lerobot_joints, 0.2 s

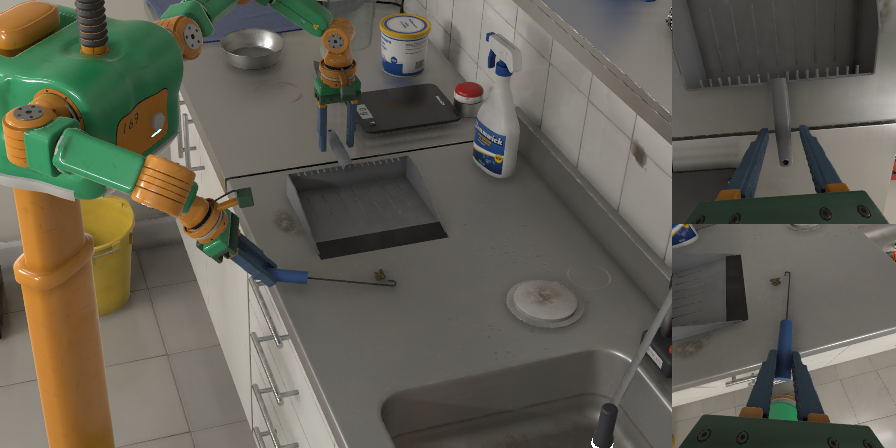R joints 88 2 -133 121 16 -63 -50, 318 64 36, 49 42 -76, 45 -87 -19, 20. L joints 23 102 -55 88 -75 59 -59, 238 468 57, 0 0 -100, -70 -71 0, 44. Torso joints 856. Camera 1076 -1223 1171, -36 74 -57, 89 45 2
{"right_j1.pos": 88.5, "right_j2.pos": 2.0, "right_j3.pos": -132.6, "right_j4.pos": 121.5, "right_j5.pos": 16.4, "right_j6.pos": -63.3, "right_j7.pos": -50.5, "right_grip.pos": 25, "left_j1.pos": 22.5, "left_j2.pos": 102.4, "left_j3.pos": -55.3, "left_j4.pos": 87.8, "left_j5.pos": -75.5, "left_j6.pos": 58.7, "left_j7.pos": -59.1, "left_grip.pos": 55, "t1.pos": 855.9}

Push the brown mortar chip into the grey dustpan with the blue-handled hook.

{"right_j1.pos": 87.0, "right_j2.pos": 3.8, "right_j3.pos": -132.6, "right_j4.pos": 119.8, "right_j5.pos": 15.4, "right_j6.pos": -59.7, "right_j7.pos": -50.9, "right_grip.pos": 1, "left_j1.pos": 21.6, "left_j2.pos": 100.6, "left_j3.pos": -56.5, "left_j4.pos": 86.8, "left_j5.pos": -76.4, "left_j6.pos": 56.1, "left_j7.pos": -58.9, "left_grip.pos": 55, "t1.pos": 856.4}
